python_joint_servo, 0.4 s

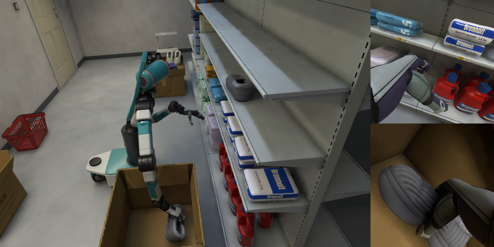R joints 28 55 -84 56 105 36 -22, 299 -517 76, 3 -21 -98, 100 -2 3, 79, tips 16 -12 121, 21 87 122, 5 76 123, -12 86 119, -29 75 107. L joints 13 5 -28 144 -15 -66 73, 516 10 539, 44 -66 -60, -85 -52 -6, 93, tips 15 10 122, 21 -103 119, 4 -105 123, -13 -106 119, -28 -102 98. Torso joints 11. Camera 383 -1526 1559, 2 83 -56, 100 -6 -6
right.servo_j([0.487, 0.965, -1.468, 0.975, 1.838, 0.624, -0.382])
right.gripper.move(0.079)
right.move_thumb(0.016, -0.012, 0.121)
right.move_index(0.021, 0.087, 0.122)
right.move_middle(0.005, 0.076, 0.123)
right.move_ring(-0.012, 0.086, 0.119)
right.move_little(-0.029, 0.075, 0.107)
left.servo_j([0.235, 0.082, -0.491, 2.509, -0.265, -1.154, 1.272])
left.gripper.move(0.093)
left.move_thumb(0.015, 0.010, 0.122)
left.move_index(0.021, -0.103, 0.119)
left.move_middle(0.004, -0.105, 0.123)
left.move_ring(-0.013, -0.106, 0.119)
left.move_little(-0.028, -0.102, 0.098)
torso.move(0.011)

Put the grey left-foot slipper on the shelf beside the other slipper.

right.servo_j([0.461, 1.026, -1.448, 1.089, 1.941, 0.613, -0.479])
right.gripper.move(0.093)
right.move_thumb(0.015, -0.024, 0.116)
right.move_index(0.021, 0.114, 0.112)
right.move_middle(0.004, 0.115, 0.116)
right.move_ring(-0.013, 0.116, 0.113)
right.move_little(-0.030, 0.111, 0.091)
left.servo_j([0.236, 0.082, -0.490, 2.510, -0.264, -1.156, 1.271])
